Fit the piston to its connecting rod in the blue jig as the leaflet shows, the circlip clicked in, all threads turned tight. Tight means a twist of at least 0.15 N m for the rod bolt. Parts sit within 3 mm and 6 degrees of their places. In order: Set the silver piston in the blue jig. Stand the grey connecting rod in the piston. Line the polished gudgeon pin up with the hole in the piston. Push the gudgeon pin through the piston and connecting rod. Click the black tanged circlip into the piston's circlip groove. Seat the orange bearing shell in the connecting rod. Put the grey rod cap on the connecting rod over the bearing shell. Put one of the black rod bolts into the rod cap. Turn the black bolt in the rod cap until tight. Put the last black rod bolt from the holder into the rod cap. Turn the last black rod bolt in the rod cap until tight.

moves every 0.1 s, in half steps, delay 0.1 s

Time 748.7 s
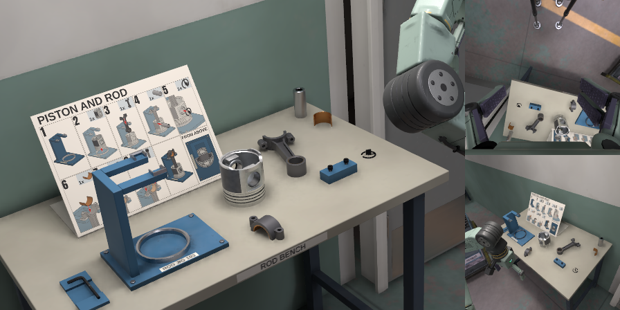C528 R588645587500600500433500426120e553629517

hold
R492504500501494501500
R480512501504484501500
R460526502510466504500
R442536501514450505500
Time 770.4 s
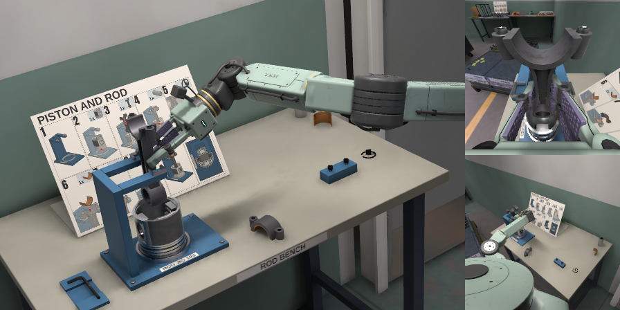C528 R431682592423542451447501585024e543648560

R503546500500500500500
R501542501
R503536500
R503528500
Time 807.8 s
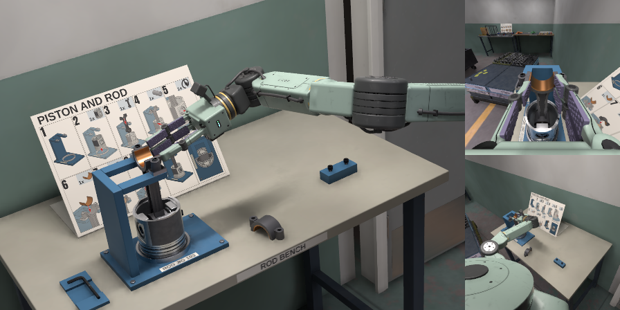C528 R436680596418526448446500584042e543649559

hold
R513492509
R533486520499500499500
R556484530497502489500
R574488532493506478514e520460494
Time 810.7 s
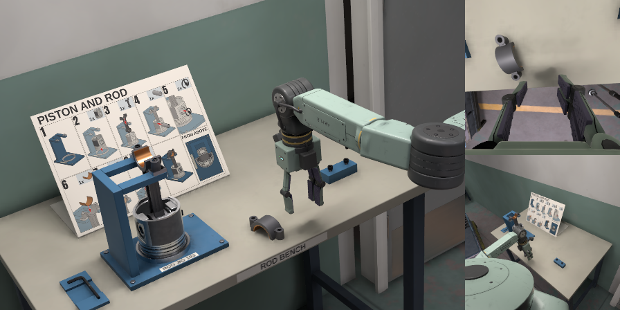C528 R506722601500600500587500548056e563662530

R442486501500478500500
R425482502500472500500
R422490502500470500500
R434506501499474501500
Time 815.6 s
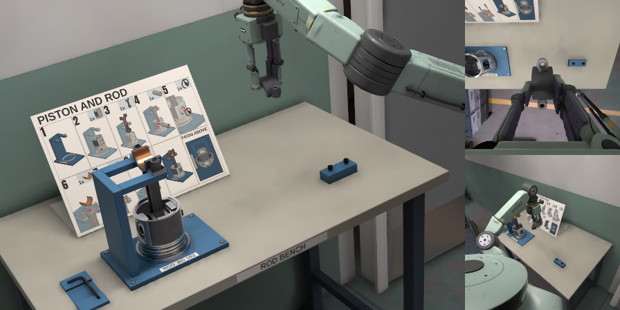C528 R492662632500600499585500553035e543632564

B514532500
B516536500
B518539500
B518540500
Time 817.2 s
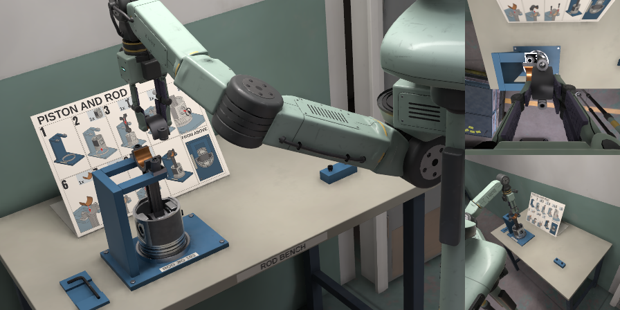C528 R433662594500600499585500553035e485632527

B507516500
B505511500
B503505500
hold
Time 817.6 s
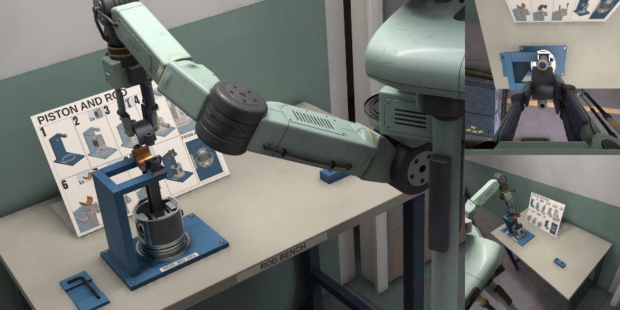C528 R428662590500600500585500553035e479632522

hold
hold
hold
R501510501
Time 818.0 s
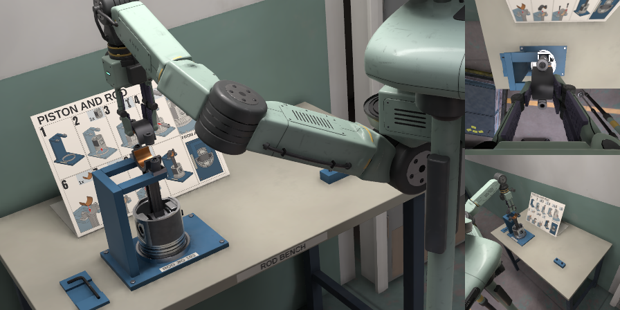C528 R428662590500600499585500553035e478632522

R503522503
R503528503
R503524503
R503512503
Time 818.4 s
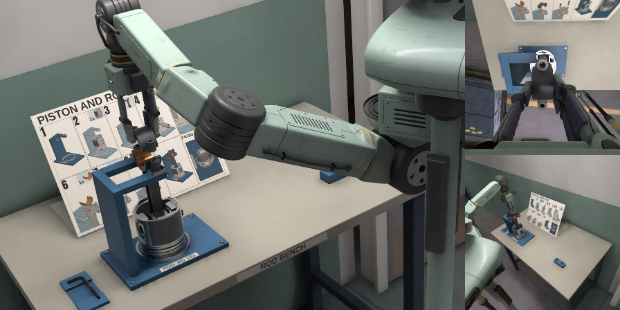C528 R428666591500600499585500553035e478633521

hold
R501498499
hold
R500500500500498500500
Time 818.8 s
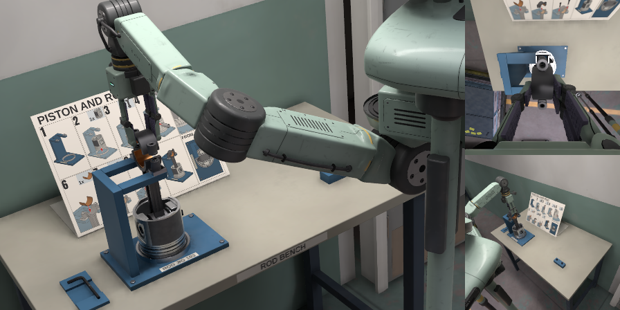C528 R428668591500600499585500553035e477634521

R500502500
R500508500
R501510499
R501512499500498497500
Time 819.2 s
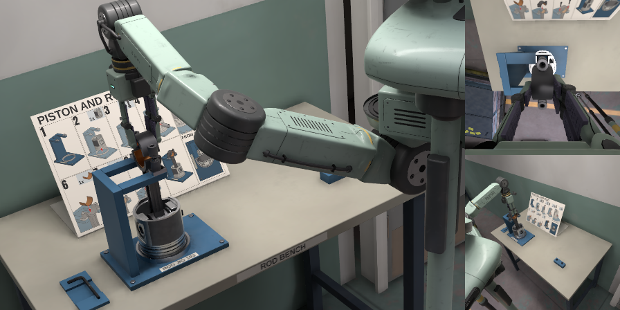C528 R428669591500600499584500554035e477634520

R500512500
R500510500500500500500
R500506500
hold
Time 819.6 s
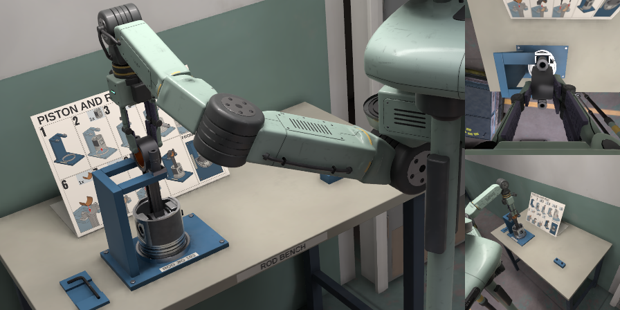C528 R428671591501600500584500554035e477636520

R500502500
hold
R500504500500500500513
R500502500
hold
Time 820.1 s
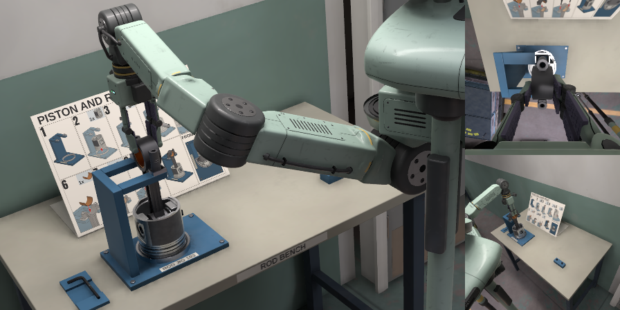C528 R429672591501600500584500554037e477636519

hold
hold
hold
R500478500
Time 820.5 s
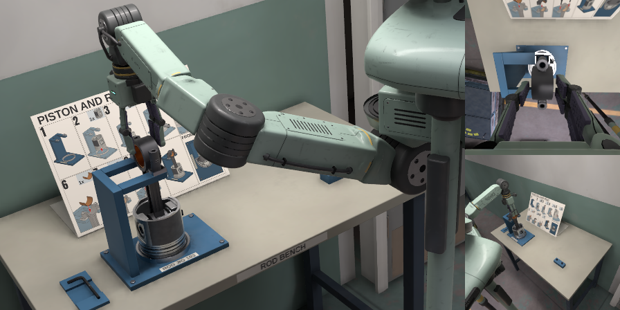C528 R429672591501600500584500554048e477636519

R504458501500500500480
R520448513500492500500
R542454528500480500500
R571476547499466501500
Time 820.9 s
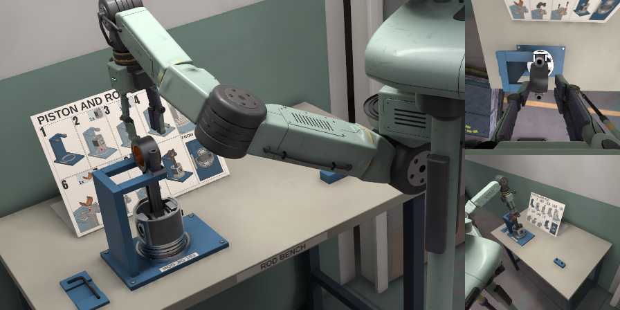C528 R431664592501600500582499558041e478633521

R593504558499456501500e507484507
R602526564500454500500e495504506
R602536564501454499500e481522512
R600542562501454499500e481518521
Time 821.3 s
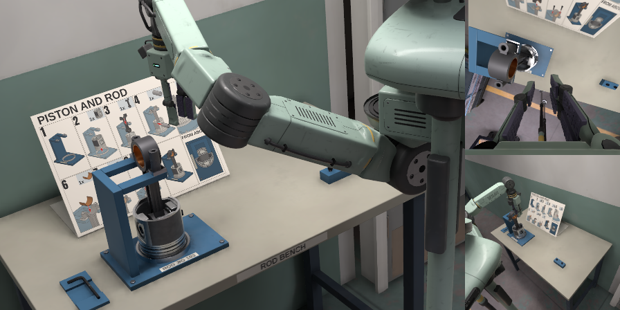C528 R450665604500600499561501579028e480629523

R596546561501456499500e477522528
R597550563501456499500e479516535
R596554561501456499500e472526545
R596558558500456497500e475520551
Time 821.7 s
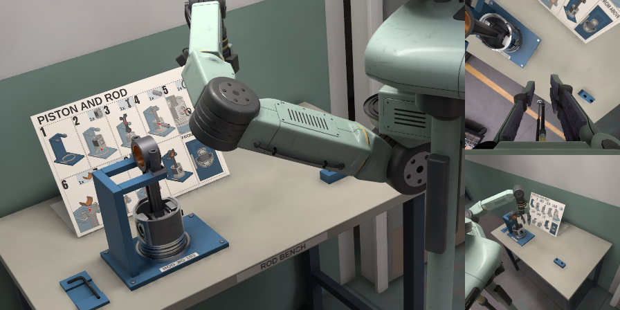C528 R470675617500600499532501595028e475632528

R593558558501458499500e473528559
R593560558500458500500e477520566
R590562556501460499500e476532573
R590566556501460499500e482526579
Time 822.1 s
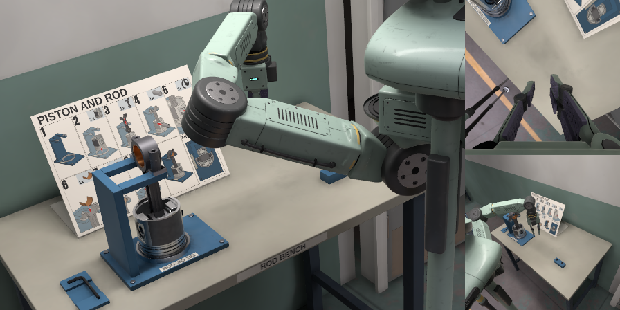C528 R490687629499600499503501600028e470637541

R587568556501460499500e482538587
R589572557500458500500e488532592
R586574555500460500500e498520591
R581576550503462500500e508510586
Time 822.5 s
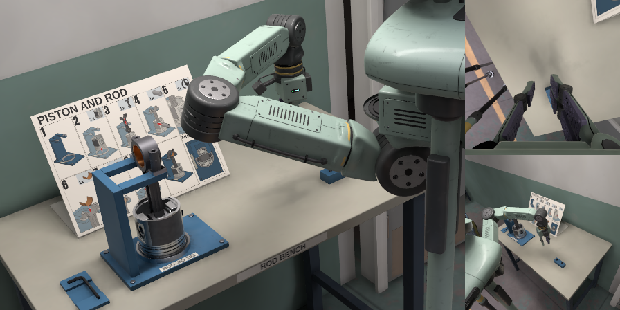C528 R508702641500600499474501597028e467643559

R578578548503464500500
R564572540501470499500
R547560532501476499500
R532544521503482500500
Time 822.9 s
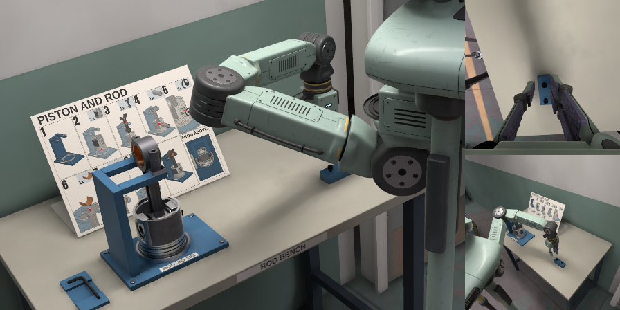C528 R524717650500600499452501588028e469645577

R520528513501488501500
R510514507
hold
R497500500501500499500
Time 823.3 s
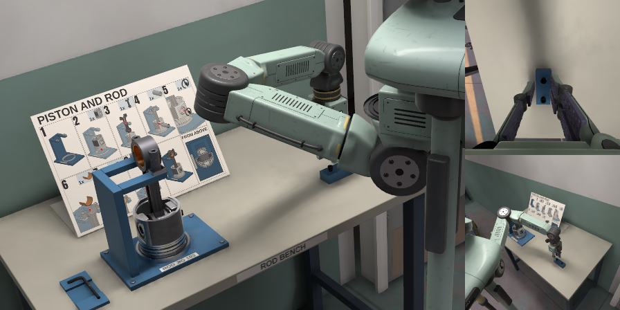C528 R527723652499600499446500584028e471647584

hold
R500500500
hold
hold
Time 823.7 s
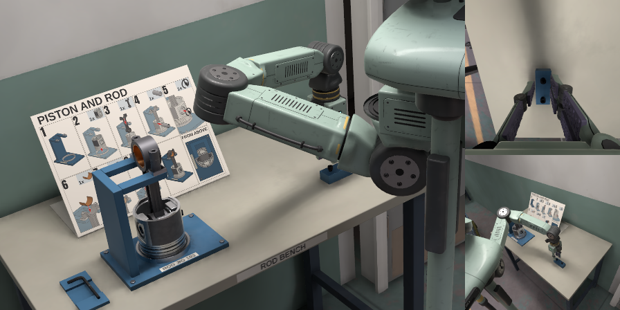C528 R527723652500600500446500584028e471647583

hold
R500500503
hold
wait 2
R500516497
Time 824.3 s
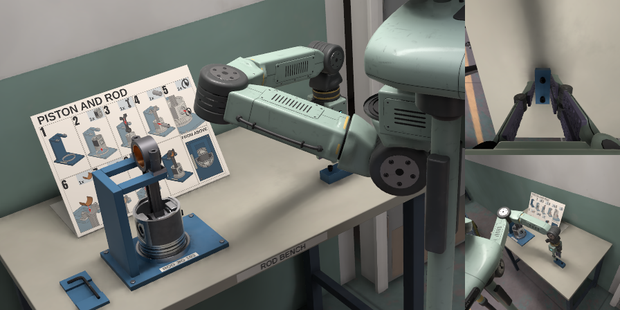C528 R527723653500600500446500584028e471647583

R500532497501500499500
R499536499
R499530501500500500472
R500520500
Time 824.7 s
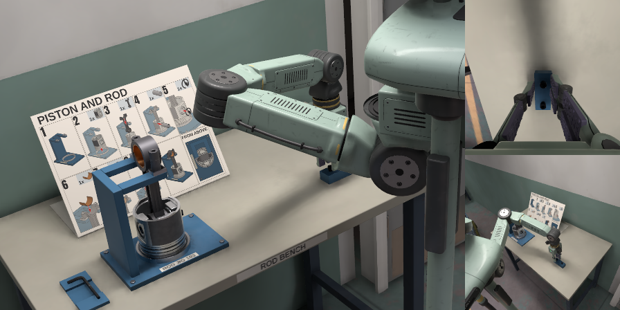C528 R527728652501600500446500584028e470650583

hold
R500502500
hold
hold
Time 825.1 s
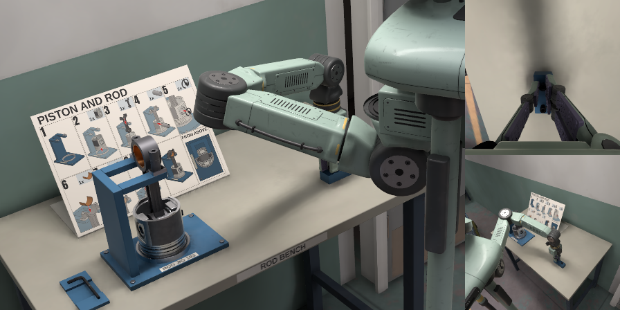C528 R527730652500600500446500584011e470651584

hold
hold
R500478500
R499454499
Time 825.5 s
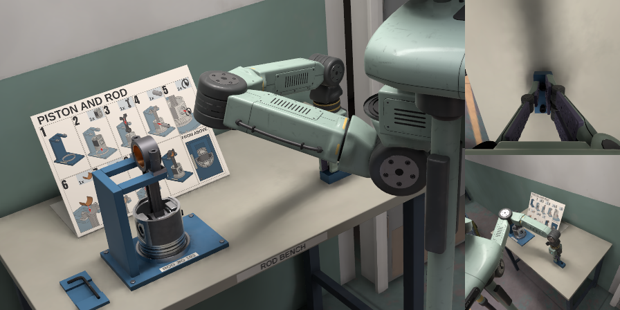C528 R527730652500600500446500584010e470651584

R487432493500496500500
R474420487500490500500e497468459
R451412477500482500500
R431408466500474500500
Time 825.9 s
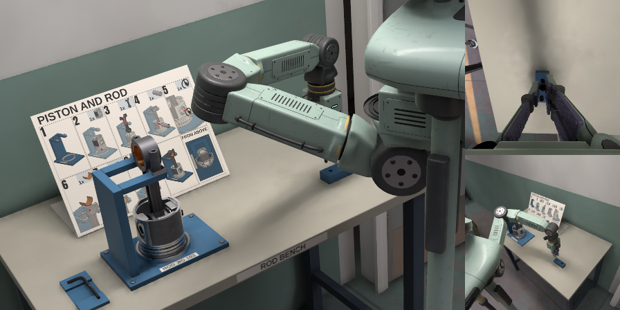C528 R524715650500600501442500582010e470645579

R418412457499470499500
R412416454499470499500
R407420453497468500500e504476414
R406422451497468500500e508478420
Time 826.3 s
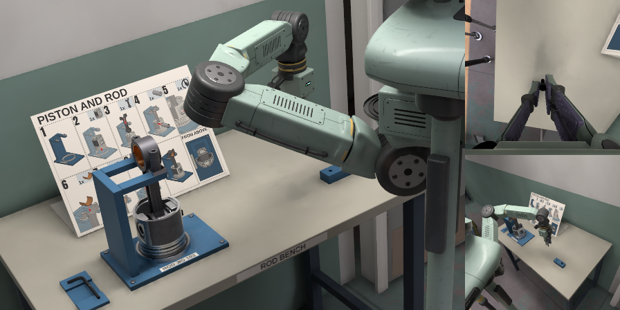C528 R506697642501600501426500568010e470637561

R406428451497468500500e511480426
R402430450499466501500e514480431
R400434449499466501500e516482441
R400434449499466501500e518482448
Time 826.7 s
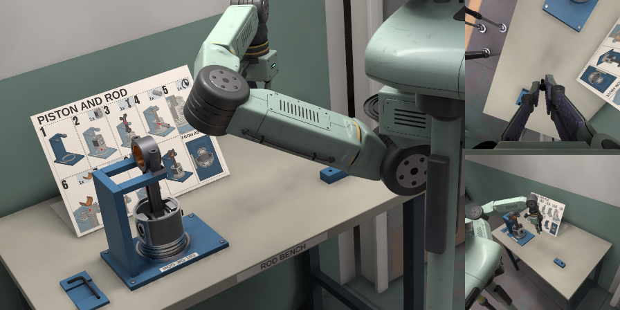C528 R486681632501600501413500548010e472633544

R397436449499466501500
R399440448499466501500
R396442448499464501500
R394444446499462501500
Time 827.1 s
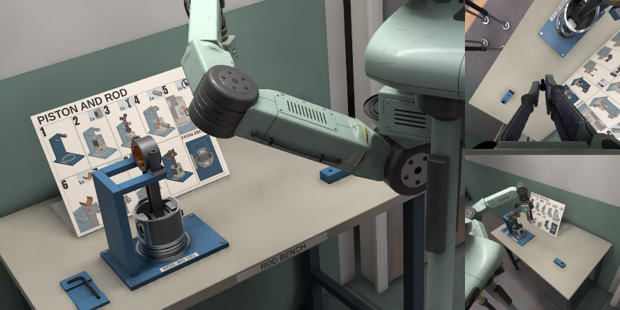C528 R466668621501600501403500526010e475630535

R392448446499462501500
R390454445499462501500e506492497
R389462444499462501500
R389470444499462501500
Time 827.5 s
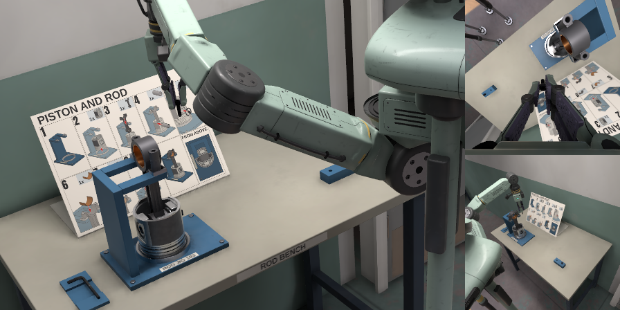C528 R444658610501600500400501499010e478627532

R400490449499466501500
R418512459497470503500
R451532477497482503500
R480538492
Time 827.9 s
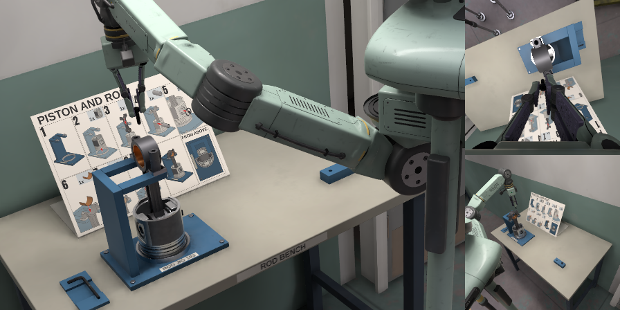C528 R424657600501600500403501476010e477627534

R497528500
hold
R500502500
hold
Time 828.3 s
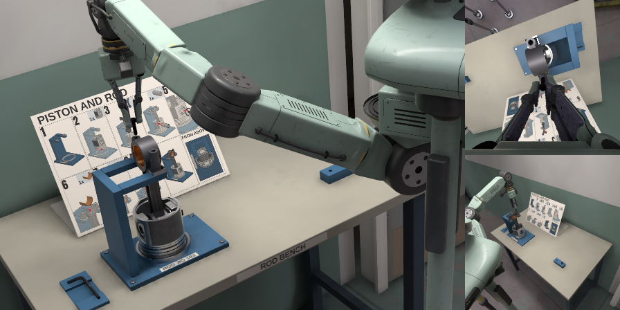C528 R423661600500600499403500475010e476629533

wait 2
R500506500503498500500
R497514500
R499520499
R500524500
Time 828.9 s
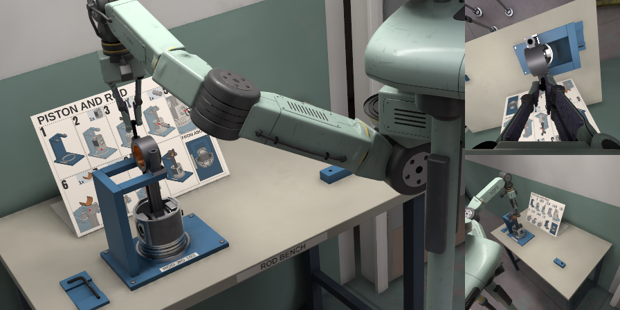C528 R423662600500600500403500474010e476630532

R500526500
R500526500500508500500
R499516499500546500500
R500506500500588500500
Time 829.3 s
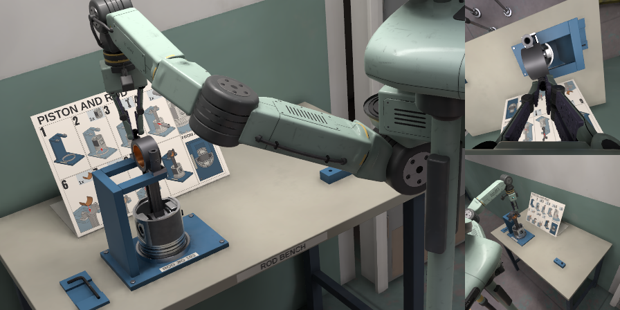C528 R423668599500600500402500479010e475632530

R500500500500610500500
R500500500500616500500
R500500500500614500500e486528503
R500500500500616500500
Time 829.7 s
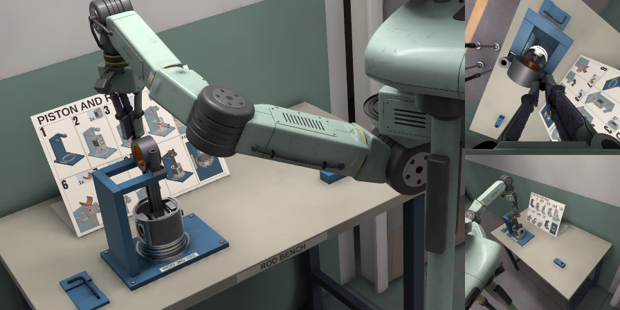C528 R423668599500600500416500554010e473636530

R500500500500614500500
R500500500500614500500
R500500500500616500500e496506502
R500500500500614500500e501496499
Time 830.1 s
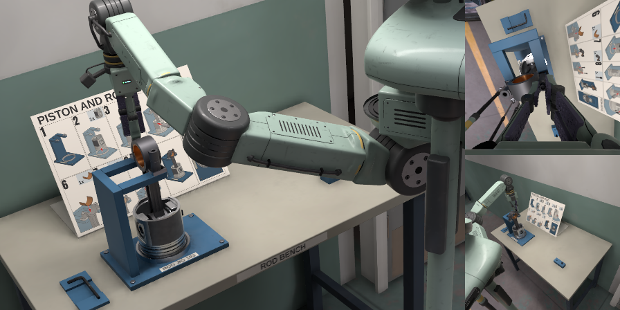C528 R423668599500600500482500598010e471641530

R499500501500616500500
R499500501500608500500
R500500500500574500500
R500500500500534500500e504494498
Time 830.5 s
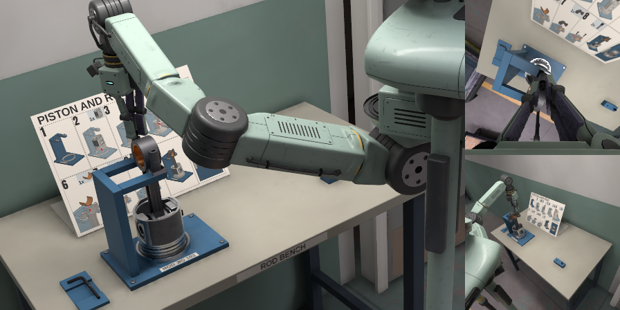C528 R423668599500600500556500583010e470642531

R500500500500512500500
hold
hold
R500494500500458500510
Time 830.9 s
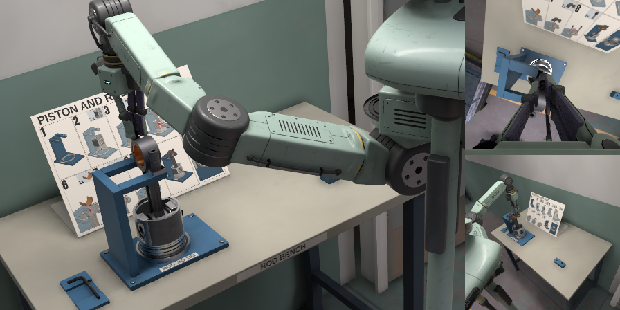C528 R423668599500600500564500577010e471641531

R500490500500416500500
R500490500500396500500
R500496500500392500500
R500500500500392500500
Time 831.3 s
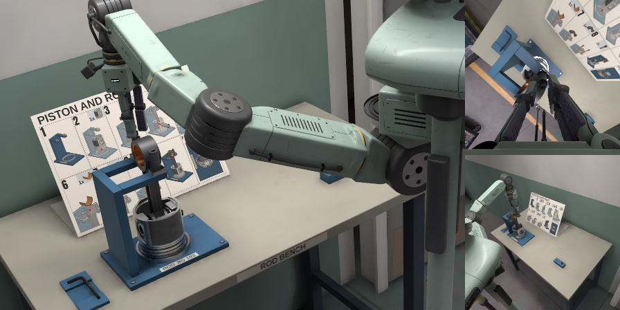C528 R423667599500600500511500599020e472638531

R501500501500394500500
R501500501500394500500
R500500500500396500500
R500500500500396500500
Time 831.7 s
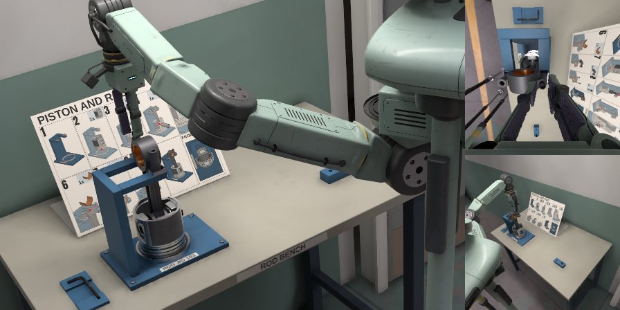C528 R423667600500600500447500585020e474633530

R500500500500394500500e508484500
R500500500500392500500e500500500
R500500500500400500500
R500500500500436500500
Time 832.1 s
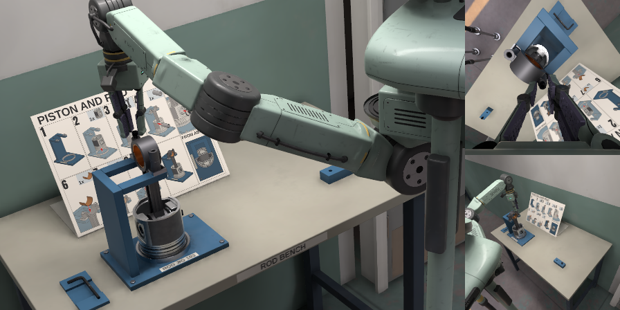C528 R423667599500600500401500516020e476630530

R500498500500476500500
hold
hold
R500500500500496500480
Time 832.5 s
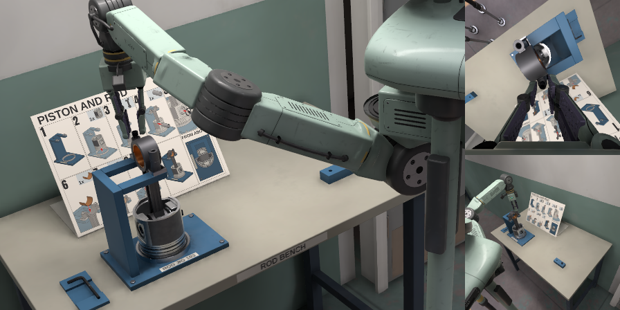C528 R423667599500600500400500497020e476630530

R501500499500500500500
R501500499500542500500
R500500500500592500500
R500500500500618500500
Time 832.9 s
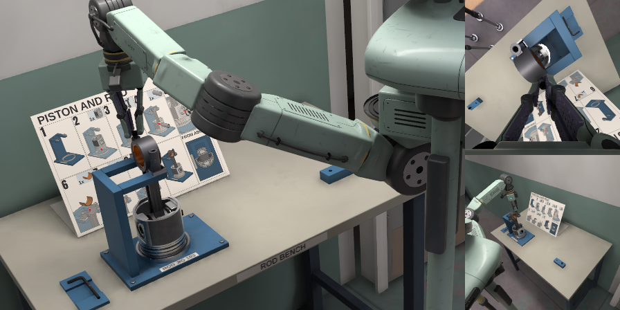C528 R423667599500600500401500515011e476630530

R500500500500624500500
R500500500500624500500
R500500500500624500500
R500500500500626500500
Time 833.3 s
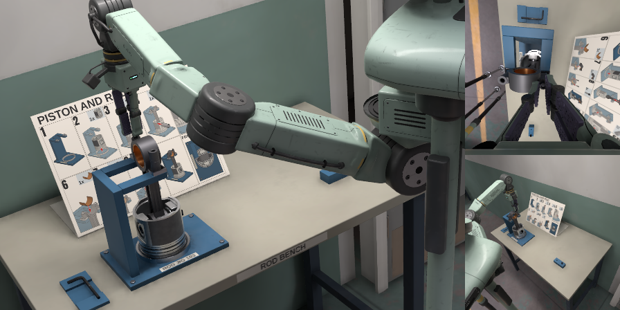C528 R423667599500600500450500587010e474635530

R500500500500622500500e487526502
R500500500500626500500
R500500500501624499500e496508502
R500500500501624499500
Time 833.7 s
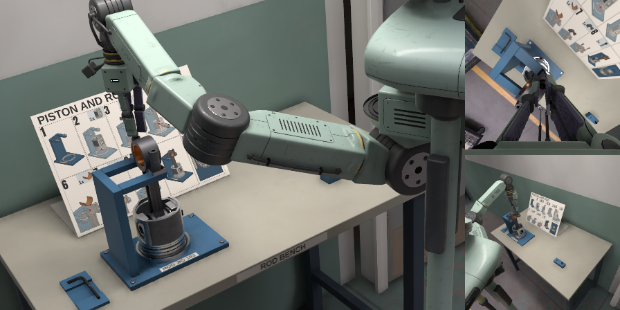C528 R423667599500600500526500597010e471640531

R500500500500624500500e497506500
R500500500500626500500e500502500
R500500500500624500500e504492498
R500500500500622500500
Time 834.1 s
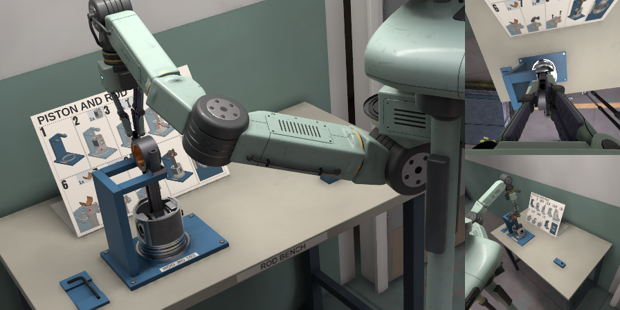C528 R423667599500600500595500530010e471641531

R500500500500624500500e497504500
R500500500500624500500e501496499
R500500500500624500500
R500500500500626500500
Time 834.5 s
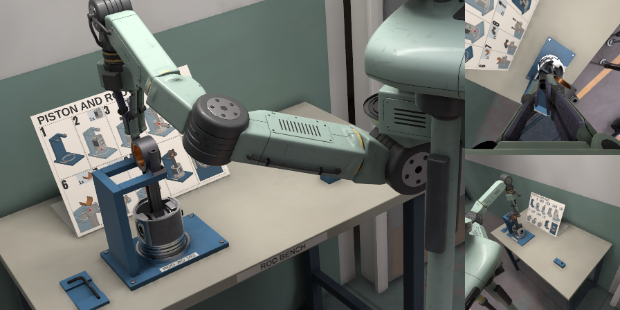C528 R423667600500600500583500445010e471640531

R500500500500624500500e503496500
R500500500500622500500
R500500500500626500500
R500500500500626500500e503492500
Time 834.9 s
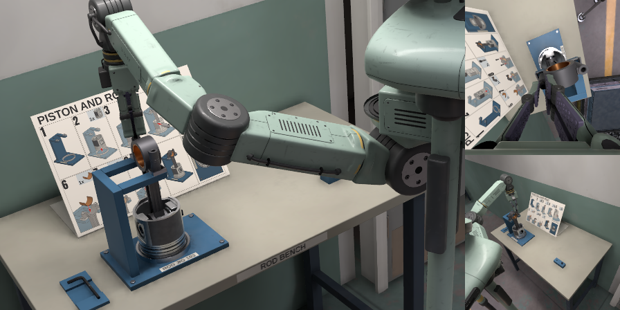C528 R423667600500600500510500400010e471641531

R500500500500618500510
R500500500500580500500
R500500500500530500500
R500500500500462500500
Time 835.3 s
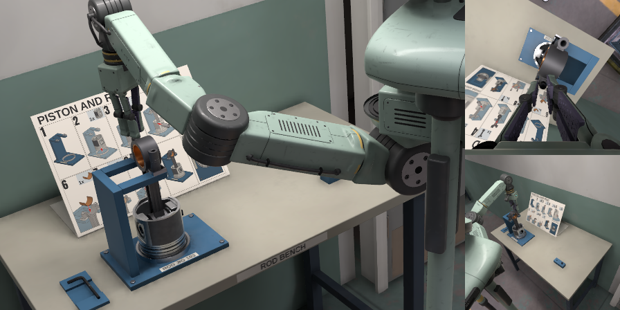C528 R423667600501600500446501416016e471641531

R499498499499408501500
R500500500500378500500
R500500500500374500500
R499500499500378500500e514472497
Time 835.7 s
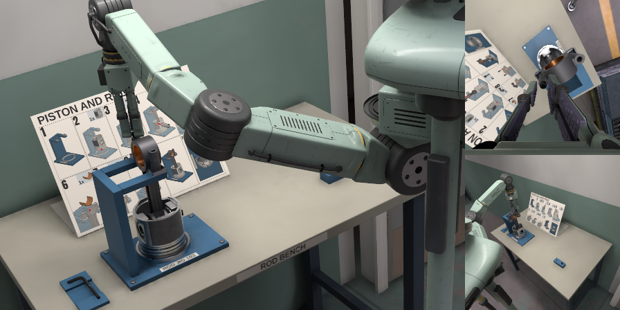C528 R423667600500600500505500400020e472638531

R499498499500376500500
R501498499500374500500
R500500500500376500500
R500500500500378500500e510484498
